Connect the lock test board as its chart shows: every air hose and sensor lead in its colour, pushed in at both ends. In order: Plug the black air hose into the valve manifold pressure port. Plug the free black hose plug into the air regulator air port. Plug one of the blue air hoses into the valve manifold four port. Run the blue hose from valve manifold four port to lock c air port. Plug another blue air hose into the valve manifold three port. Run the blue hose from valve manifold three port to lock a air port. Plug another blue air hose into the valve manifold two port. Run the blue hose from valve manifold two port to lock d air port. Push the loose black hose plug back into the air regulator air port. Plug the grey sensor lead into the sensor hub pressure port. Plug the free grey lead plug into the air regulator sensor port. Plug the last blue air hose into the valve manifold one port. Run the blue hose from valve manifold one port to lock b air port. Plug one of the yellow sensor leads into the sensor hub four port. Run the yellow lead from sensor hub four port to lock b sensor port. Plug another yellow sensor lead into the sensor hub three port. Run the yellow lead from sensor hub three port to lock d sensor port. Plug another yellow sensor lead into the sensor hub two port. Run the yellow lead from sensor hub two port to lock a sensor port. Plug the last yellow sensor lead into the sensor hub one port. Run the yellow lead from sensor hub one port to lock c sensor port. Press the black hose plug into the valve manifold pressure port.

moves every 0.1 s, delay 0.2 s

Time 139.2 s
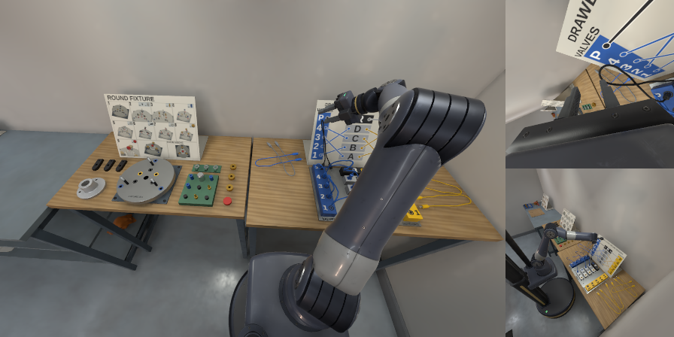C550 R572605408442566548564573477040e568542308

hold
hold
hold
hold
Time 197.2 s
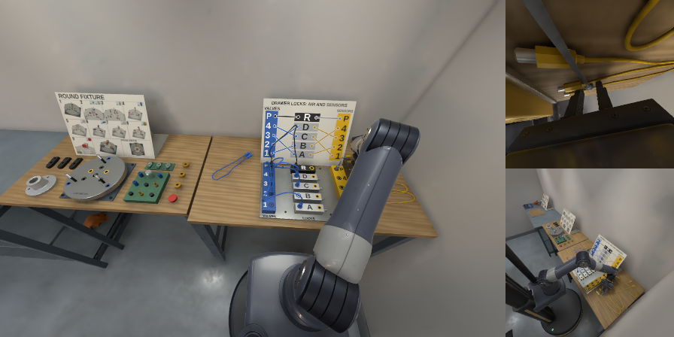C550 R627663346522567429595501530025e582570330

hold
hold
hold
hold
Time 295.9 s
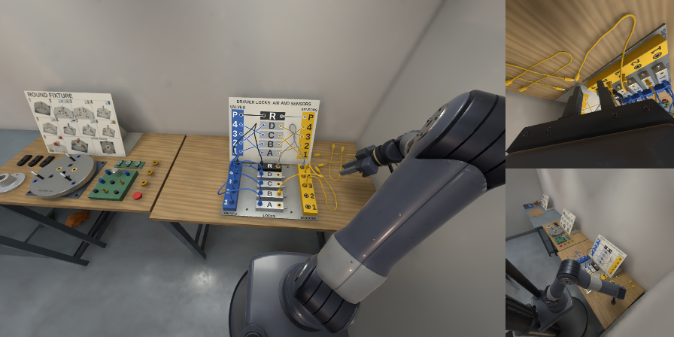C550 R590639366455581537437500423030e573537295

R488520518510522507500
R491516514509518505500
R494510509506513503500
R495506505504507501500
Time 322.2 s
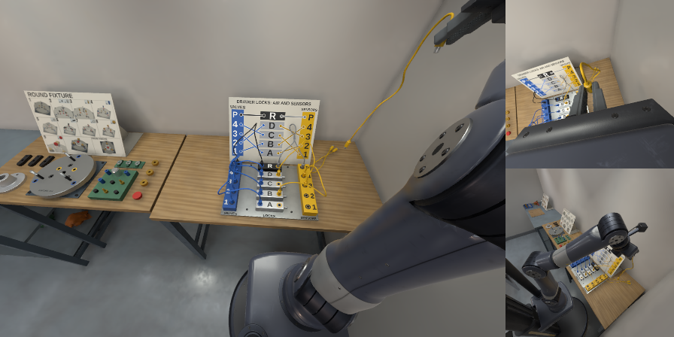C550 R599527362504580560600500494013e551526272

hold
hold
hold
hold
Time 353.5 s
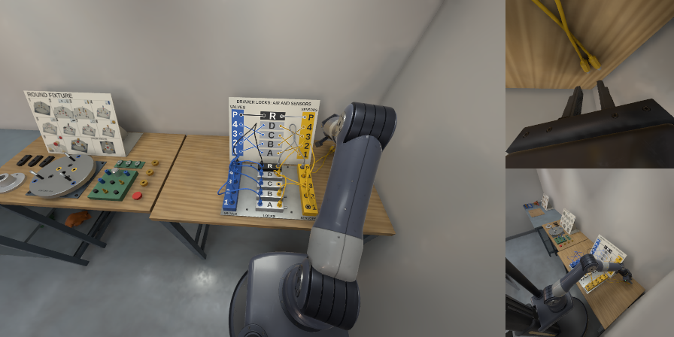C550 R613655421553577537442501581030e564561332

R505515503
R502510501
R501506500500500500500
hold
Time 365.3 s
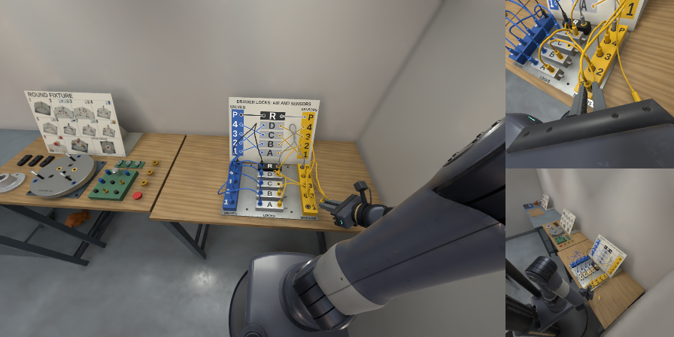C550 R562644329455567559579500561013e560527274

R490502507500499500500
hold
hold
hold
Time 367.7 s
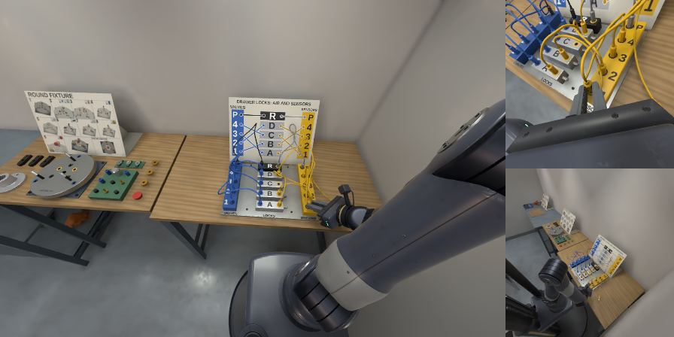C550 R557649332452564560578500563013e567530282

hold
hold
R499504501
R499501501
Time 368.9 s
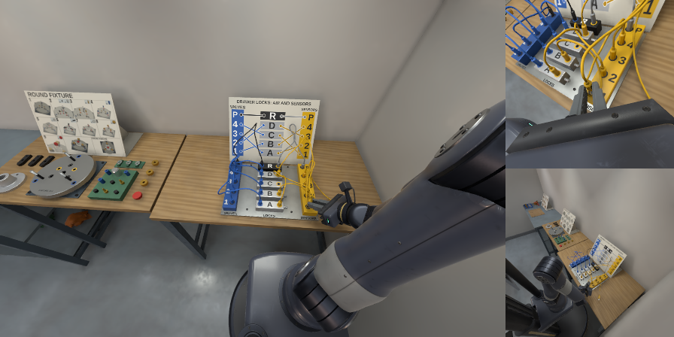C550 R557646332453566559578500563013e562528278

hold
R501502499
R501505498
R501507498
R501508498
R500507499
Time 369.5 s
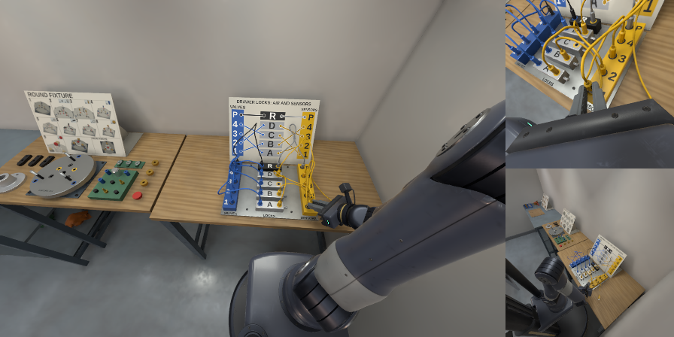C550 R557649331453566559578500562013e565529280

R500505500
R500504500
hold
hold
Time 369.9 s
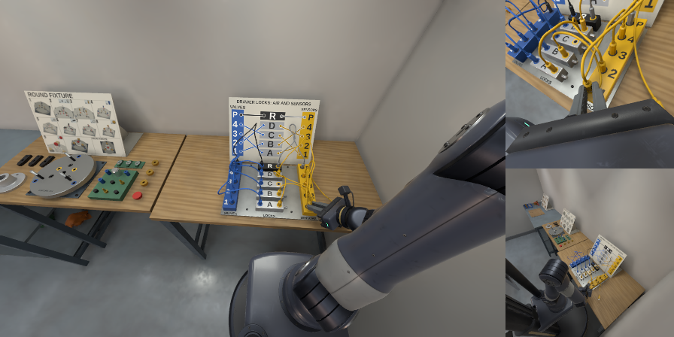C550 R557650331452565559578500562013e568531282

R500505500
R500508500
R500510500
R500511500
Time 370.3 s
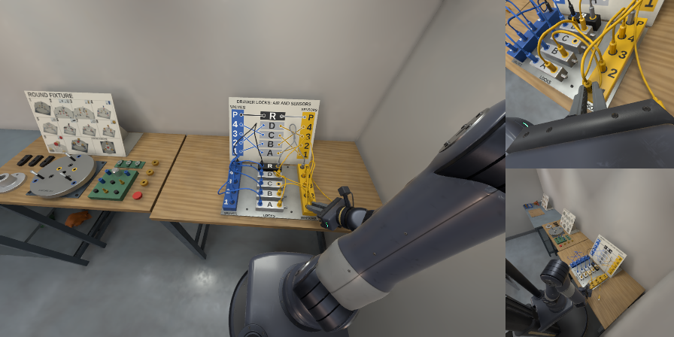C550 R557651331452565560578500562013e570531283

hold
hold
R500503499
R500500499
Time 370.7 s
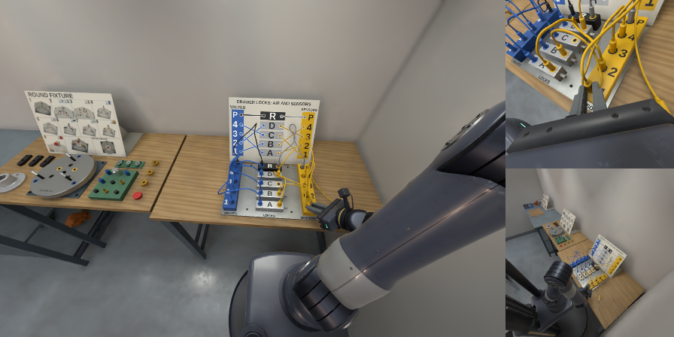C550 R557652332452564560578500562013e572532285

R500499499
hold
hold
R500499499500500500510
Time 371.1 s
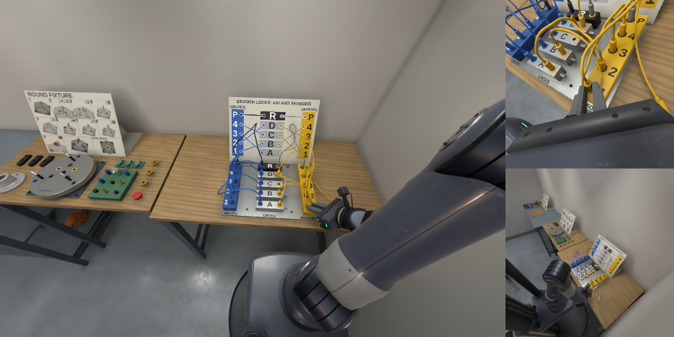C550 R557652331453566559578500562013e569531283

R500499499500500500507
hold
R501500500
R501499500
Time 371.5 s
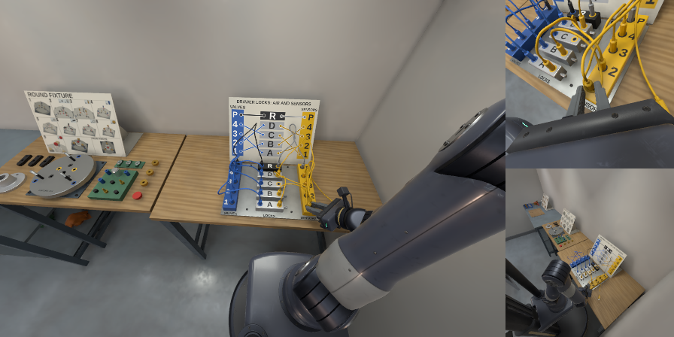C550 R557652331453565559578500562020e569531283

R502495498
R504489496
R507481492
R510474489499500499500
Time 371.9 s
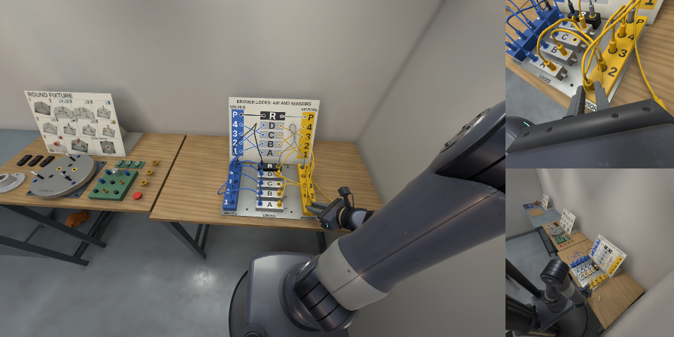C550 R558650330453566559578500562020e567530280

R513472488497500498500
R515474489496500497500
R518480493493500495500
R520485497489500492510
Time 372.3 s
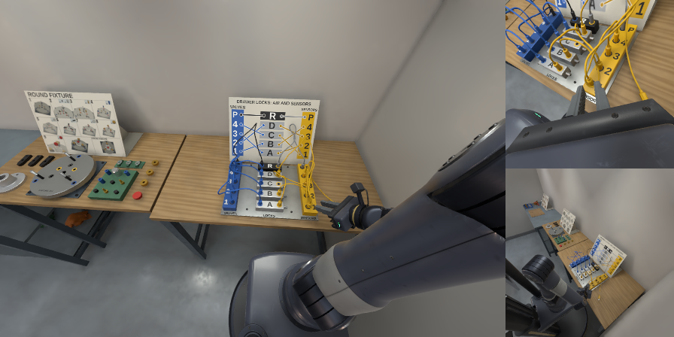C550 R565637325456570556578500562020e553525268

R523489501484499488500
R524493504481500485500
R523495507481500484500
R522497508481500484500
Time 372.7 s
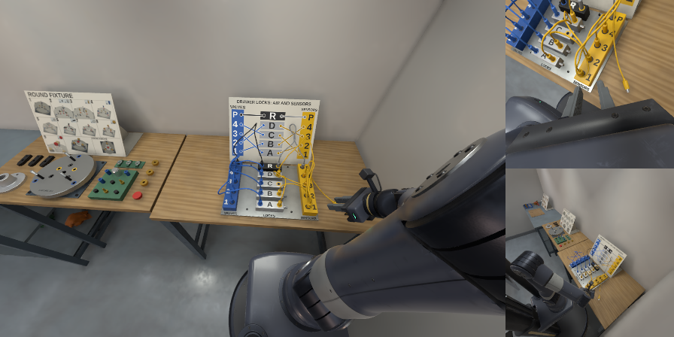C550 R574633326471589536578501563030e544525263

R519500511480500485500
R515503513480500485500
R512506515482500485500
R510507514483501485500
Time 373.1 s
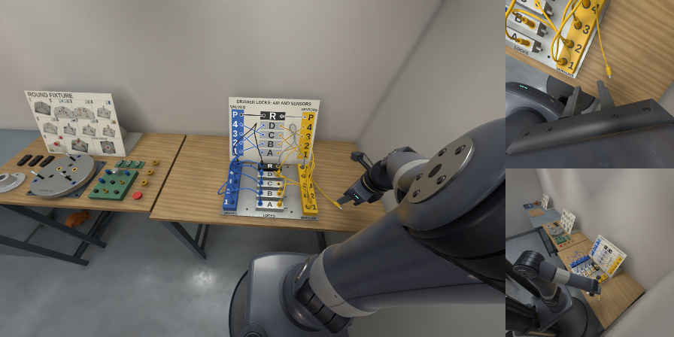C550 R581633330490599510578501563030e547525268

R509506513484501486500
R507506512485500488500
R506507512486500489500
R506507511487500489500
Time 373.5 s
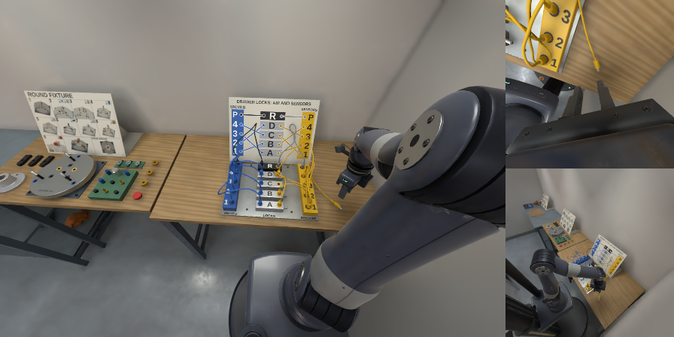C550 R584636336511598486578500562030e551527282

R503508509488500490500
R500510508488500491500
R498512508488500491500
R497513508489500491500
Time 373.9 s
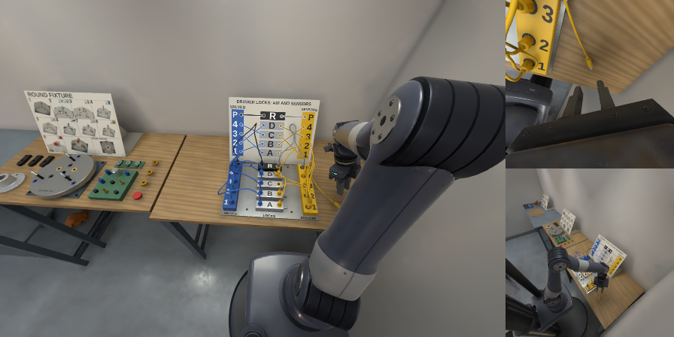C550 R585640340526591467578500562030e553532296

R496513507490500492500
R496512506490500492500
R497512505491500492500
R497511505492500494500
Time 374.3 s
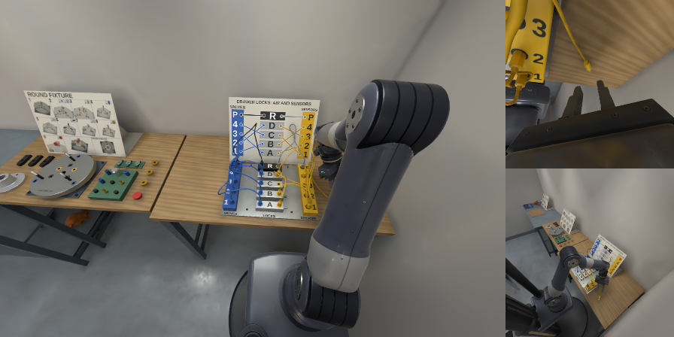C550 R584645343537580453578500562030e552539311

R498507503494500496500
R499504502496500497500
hold
R500501500
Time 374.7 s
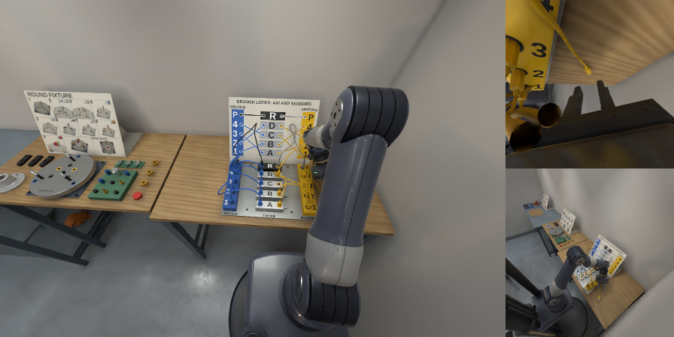C550 R583649345543572446578500562030e551545319

hold
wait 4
R500499498
hold
hold
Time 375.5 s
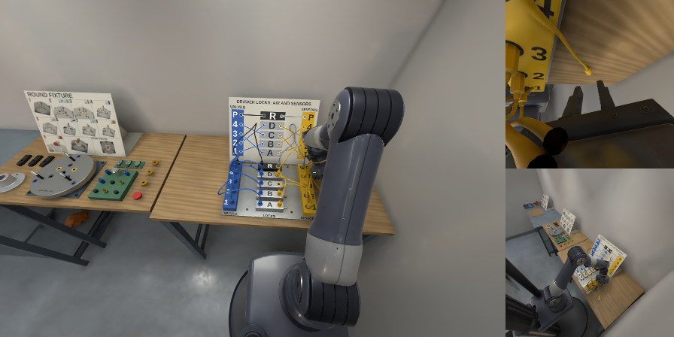C550 R583649345543572446578500562030e551545319

hold
R502503497500499500500
R505508493
R508514488500499500500
R511518485500499500500
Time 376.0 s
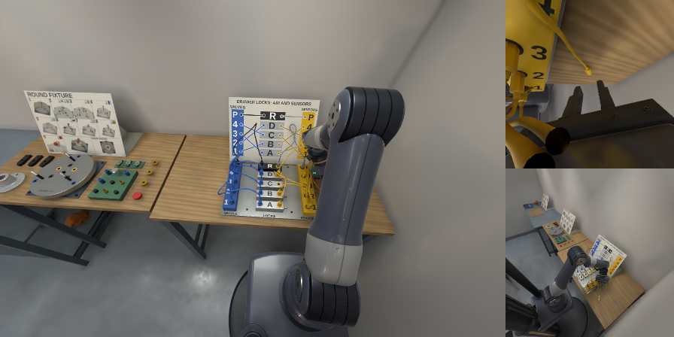C550 R583650344543572446578500563030e551546319

R510518486500499500500
R507516489500499500500
R505514492
R503512495
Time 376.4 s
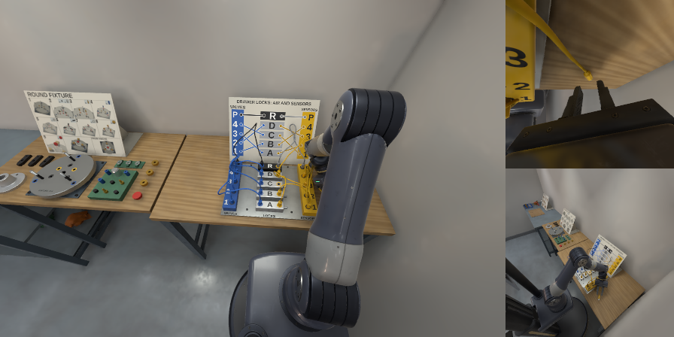C550 R587658339544572446577500564030e554548321

R502509497
R501506498
R500503499
hold
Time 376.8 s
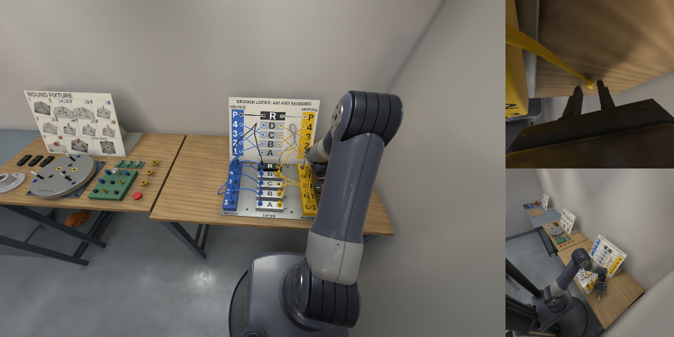C550 R589663337544572446577500564030e555550323

hold
R500499500500500500470
hold
hold
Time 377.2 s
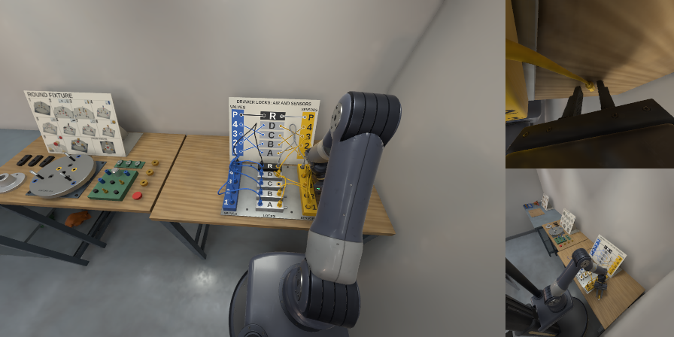C550 R589663337544572446577500564030e555550323

hold
hold
hold
hold
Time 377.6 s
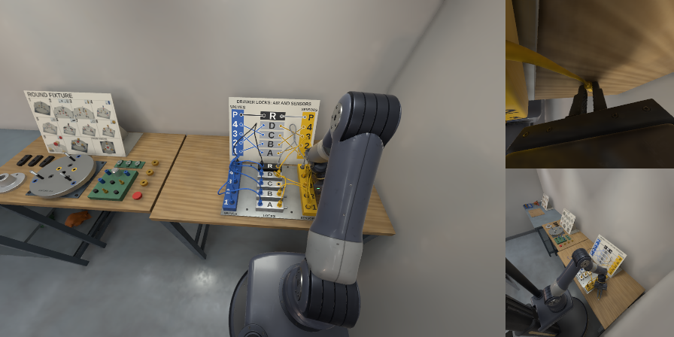C550 R589663337545572446577500564013e555550323

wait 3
R501496499
R500491499
R500484498501500501500
R499478498502501502500
R498476497504502503500
R497477496506503504500
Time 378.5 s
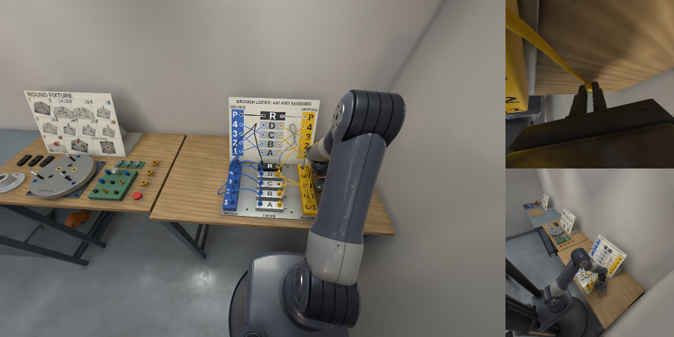C550 R588658337544573447577500564013e554545318

R496477495508504506500
R496478494508504506500
R496478494509505506500
R495478495509505506500
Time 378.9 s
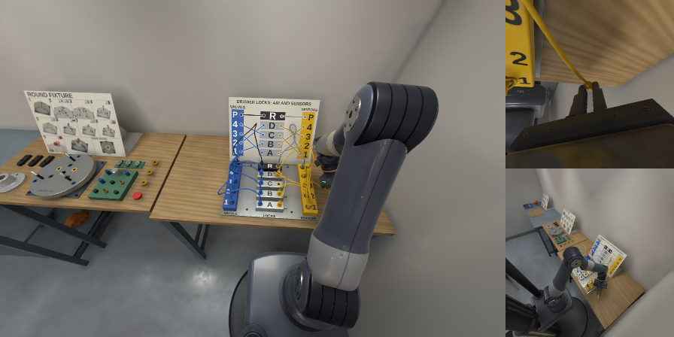C550 R587648336536581453580500560013e554537306

R492477495509505507500
R490478495509507506500
R486479495510508506500
R482479496510509506500
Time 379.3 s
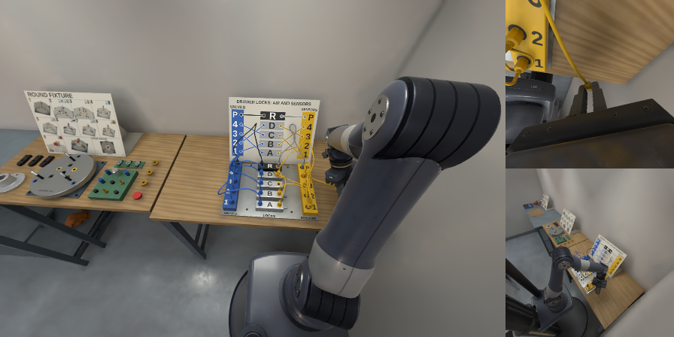C550 R584638334524589462584500554013e552530292

R480479496510510505500
R479479497511510505500
R480480497511510505500
R480480497510510505500
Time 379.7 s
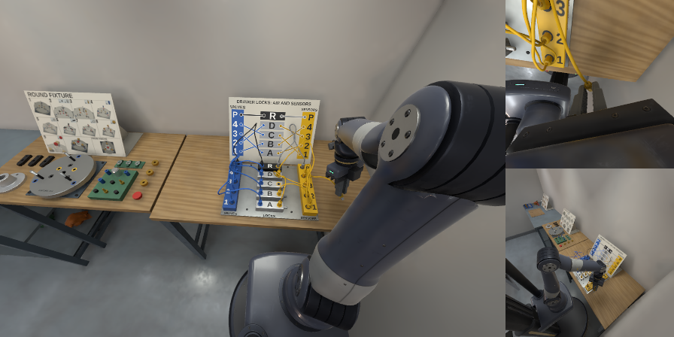C550 R576629332512596474591500541013e548526277

R480481498511510504500
R478482500512510503500
R474484504514511503500
R470486509516513504500
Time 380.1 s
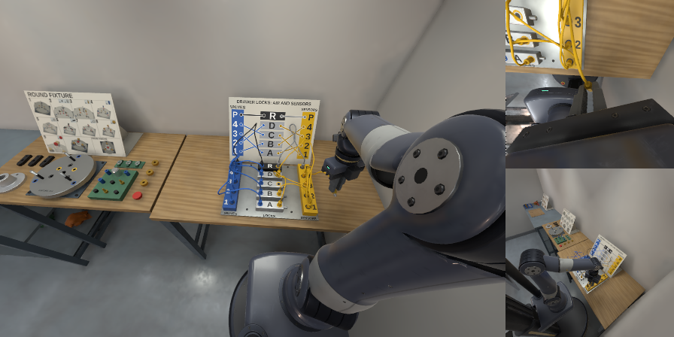C550 R567620331503599490596500527013e543525263

R467488514519514504500
R464490517521514502500
R464492519521514501500
R464494520521513500500
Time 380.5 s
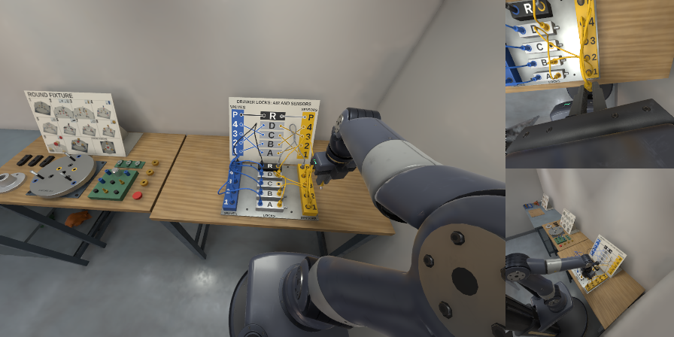C550 R553615336499599514600500508013e541526248

R467500520520509500500
R469505521519506499500
R473510522516504499500
R475512521515502499500
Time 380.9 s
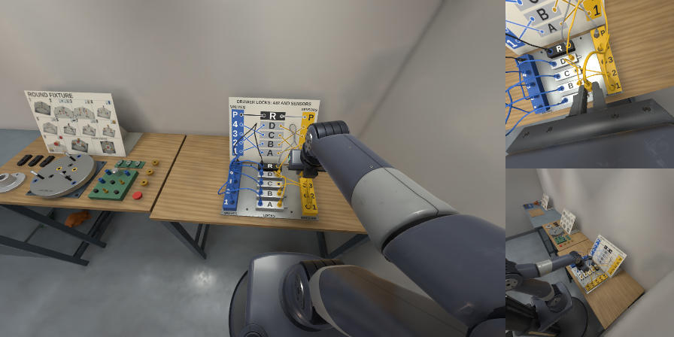C550 R538614344505590543599500490013e546527242

R478513518513501498500
R481514515511500498500
R486517512509500499500
R491519508507500500500
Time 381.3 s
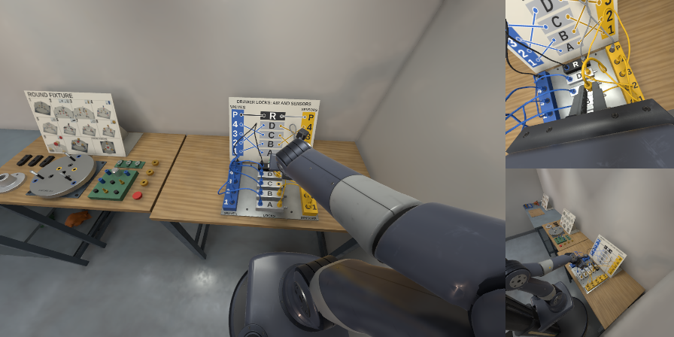C550 R528619352509579560599499485013e547525252

R495521505505500500500
R498522503503500500500
R499522502503500500500
R499521501503500500500
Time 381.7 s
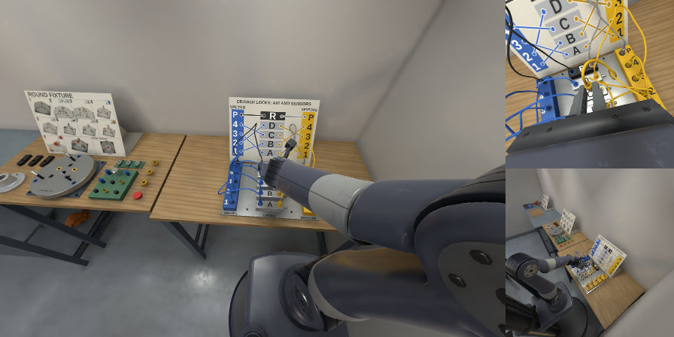C550 R524628355510573568599500485013e543525263

R499522501
R500524501501500500500
R500523501
R500522500
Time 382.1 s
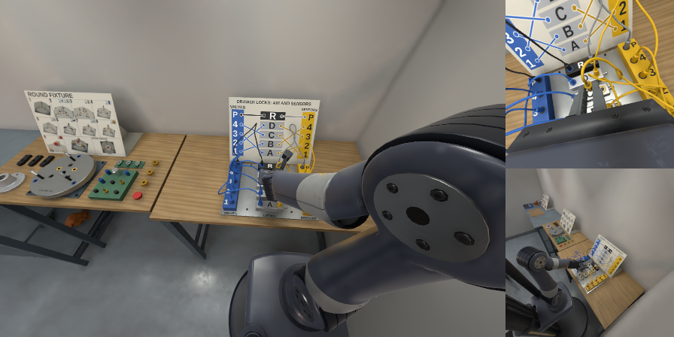C550 R524639356511570570599500485013e537526274

R500517499
R500511499
hold
R501501500
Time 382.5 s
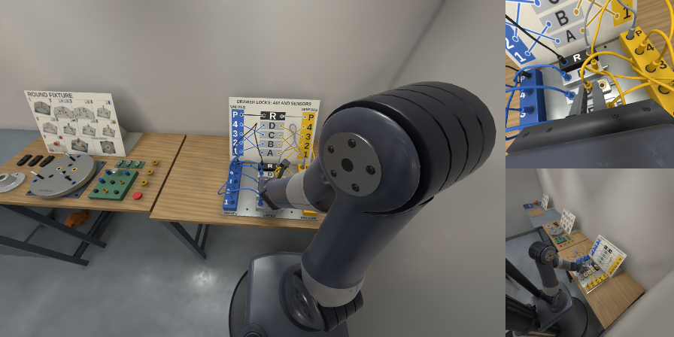C550 R523646356511570570599500485013e533528284

hold
hold
hold
hold
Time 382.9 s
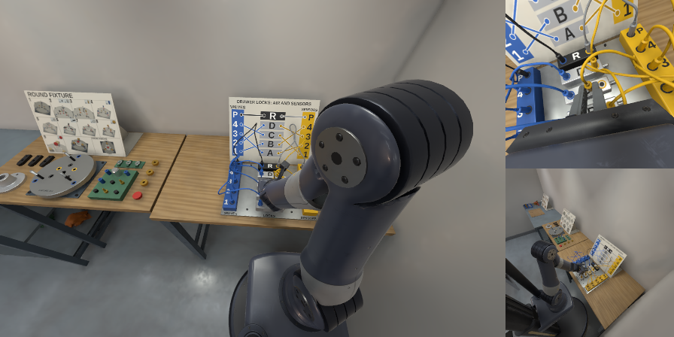C550 R524647356511570571599500485013e532528284

hold
hold
R501500500
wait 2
R504499500
R507499501
R510500502
R512500502
R512500501
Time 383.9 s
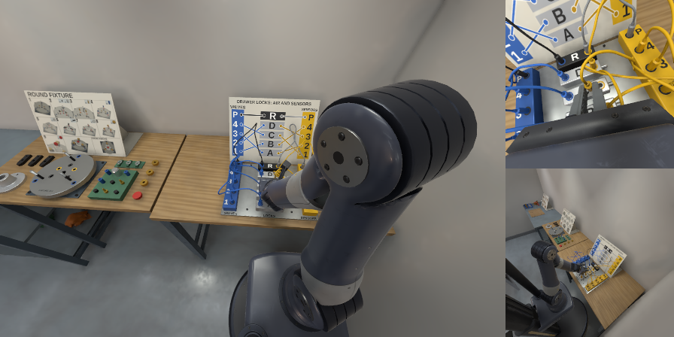C550 R525647357510570571599500485013e534528284

R509499501
hold
hold
hold
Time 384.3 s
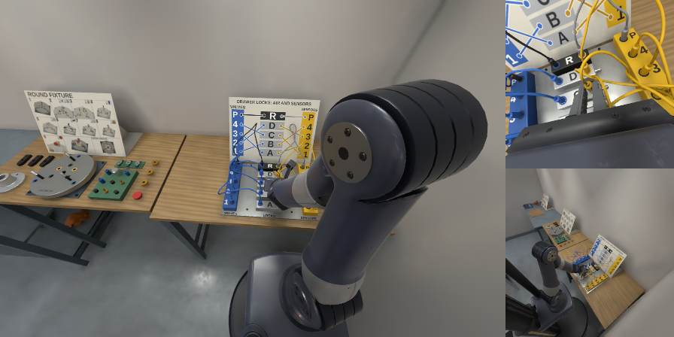C550 R529647358511570570599500485013e535528284

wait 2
R502503500
R502505500501500500500
R501507500
R500508499501499501500
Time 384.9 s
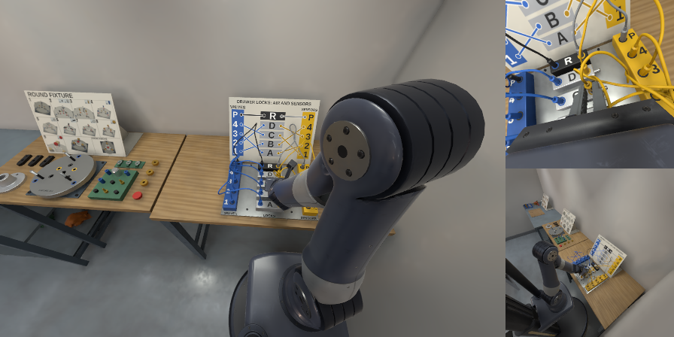C550 R530648358511570571599500485013e535528286

R500507500
R501506500
R501505500500501500500
hold
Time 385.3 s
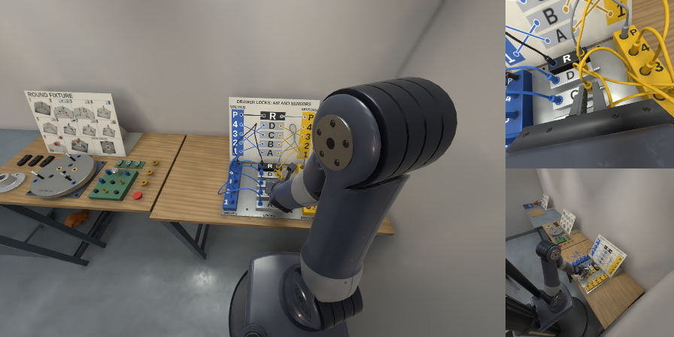C550 R530650358509569572599501486013e534530290

hold
R501507500
R501510500
R501512500
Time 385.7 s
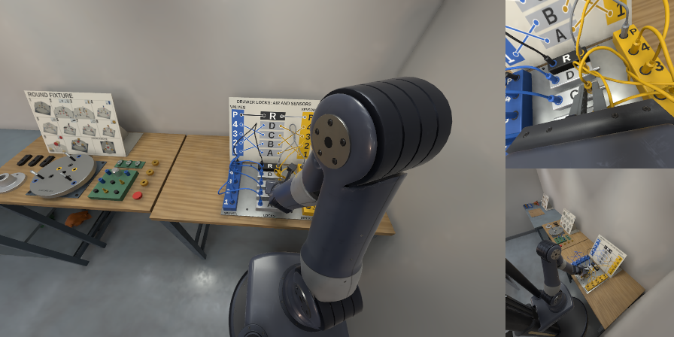C550 R530651358509569572599501486013e533530291

R501513499
R501512499
R501509499
R501506499
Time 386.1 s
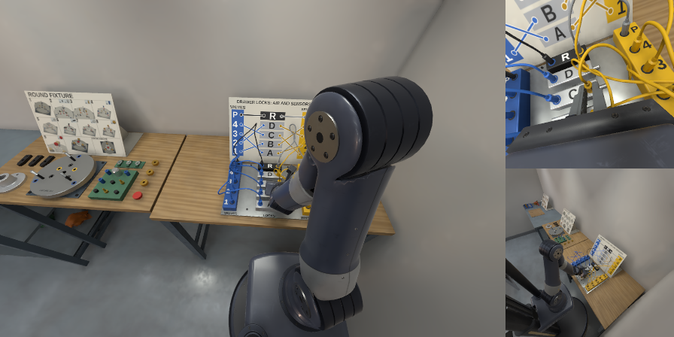C550 R530652358509568573599501486013e532531293

R501502499
R501501499
hold
hold
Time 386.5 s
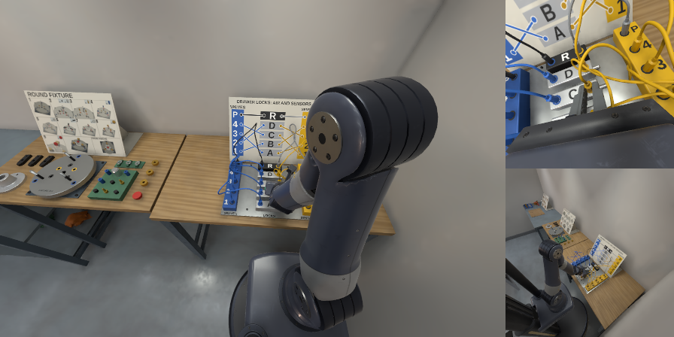C550 R530652358509569572599501486013e533530292

R501501499500501500510
R501501499500501500507
hold
hold
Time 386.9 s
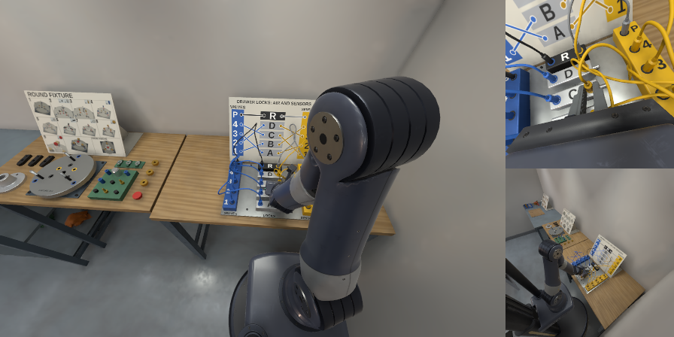C550 R530652358510569571599501486020e533530292

R500500499
R500496498
R499490495
R499480490
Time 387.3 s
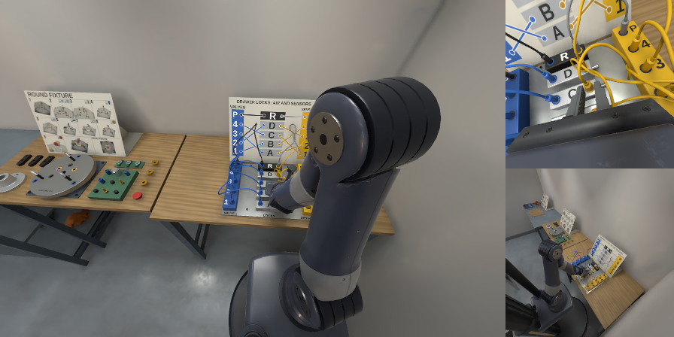C550 R530651357510569571599501485020e533530291

R498472486
R497470486
R497473488
R497477490
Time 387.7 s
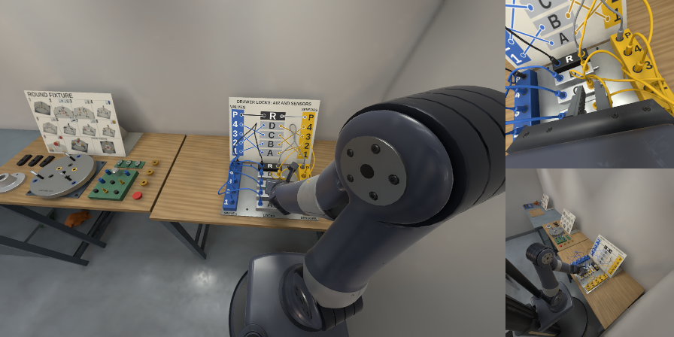C550 R529639351510569571599501485020e538526273

R496481491499500500510
R495482489498500500500
R495483487497501500500
R494485485497501500500
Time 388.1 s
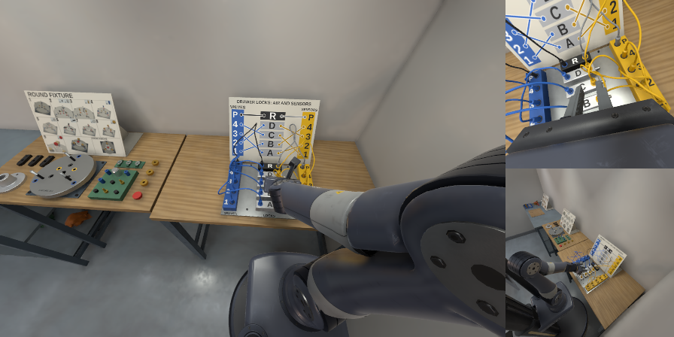C550 R527631346510571570599501485030e545525258

R494487484497501500500
R496490487497501500500
R497494491
R498497496499500500500
